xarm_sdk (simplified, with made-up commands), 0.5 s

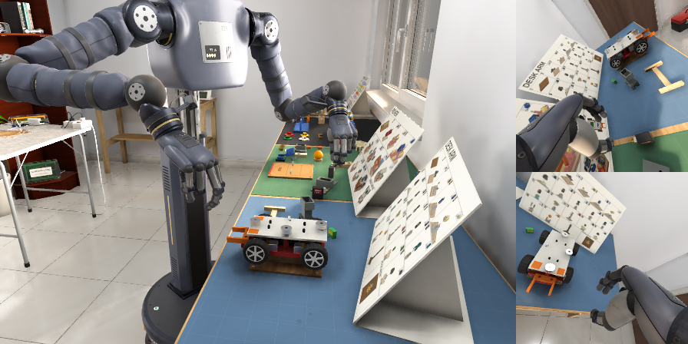R 471 -331 942, 0 0 -100, 97 26 0, 36, tips 15 21 124, 24 72 125, 6 72 125, -10 40 66, -21 40 59. L 418 212 892, 0 0 -100, -77 64 0, 38, tips 15 -20 125, 24 -74 125, 7 -73 125, -10 -40 66, -21 -39 60. Base. Camera 996 -687 1216, -68 66 -33, 70 72 0
right.set_servo_cartesian([470.7, -330.8, 941.8, -179.8, -0.1, 105.0])
right.set_gripper_position(318)
right.move_thumb(15.1, 21.2, 124.4)
right.move_index(23.8, 71.7, 125.5)
right.move_middle(6.3, 72.4, 125.1)
right.move_ring(-9.8, 40.1, 65.9)
right.move_little(-21.0, 39.5, 59.0)
left.set_servo_cartesian([417.5, 212.2, 891.9, -179.8, 0.2, -129.9])
left.set_gripper_position(338)
left.move_thumb(15.2, -20.3, 124.6)
left.move_index(23.8, -73.6, 125.2)
left.move_middle(6.8, -73.3, 124.9)
left.move_ring(-9.6, -39.8, 66.1)
left.move_little(-21.4, -38.8, 59.8)
base.move(0.0, 0.0, 0.0)

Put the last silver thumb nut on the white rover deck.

right.set_servo_cartesian([471.0, -331.0, 941.7, -179.8, -0.1, 105.0])
right.set_gripper_position(315)
right.move_thumb(15.7, 21.3, 124.4)
right.move_index(24.0, 72.5, 125.4)
right.move_middle(6.3, 72.5, 125.1)
right.move_ring(-9.9, 40.0, 65.5)
right.move_little(-21.5, 39.5, 58.3)
left.set_servo_cartesian([343.4, 312.1, 886.9, -179.8, -0.1, -125.6])
left.set_gripper_position(333)
left.move_thumb(14.8, -19.5, 124.6)
left.move_ring(-9.7, -39.8, 66.1)
left.move_little(-21.2, -38.8, 59.8)
